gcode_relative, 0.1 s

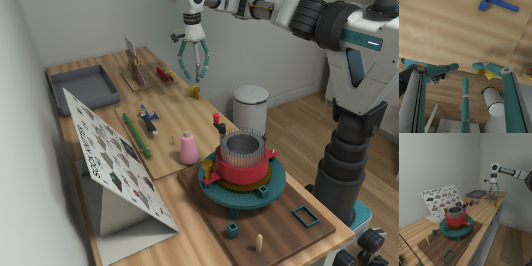R 329 -471 144, -1 1 -100, -37 -93 0, 37, tips 0 -25 199, 22 12 200, -22 13 200. Base. Camera 863 452 648, -41 -70 -58, -85 53 -5

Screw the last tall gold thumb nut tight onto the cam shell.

G91 G1 X-6.6 Y-12.8 Z-9.9 A0.2 B-0.1 C2.6 S37.0
